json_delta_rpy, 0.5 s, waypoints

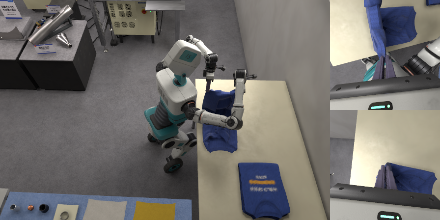R 419 -270 1091, 34 6 -94, -48 -84 -23, 4. L 223 -138 1084, -10 -18 -98, -53 -82 21, 6. Base. Camera -515 -1004 2446, 24 51 -83, 90 -44 -2

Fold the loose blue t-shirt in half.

{"right": {"position": {"x": 5.1, "y": 8.8, "z": 0.0}, "rotation": {"roll": 0.4, "pitch": 0.0, "yaw": 0.9}, "grip": 0.01}, "left": {"position": {"x": 3.2, "y": 4.5, "z": -0.2}, "rotation": {"roll": 0.0, "pitch": 0.0, "yaw": 1.2}, "grip": 0.06}, "base": {"forward": 0.0, "left": 0.0, "turn_left": -1.6}}
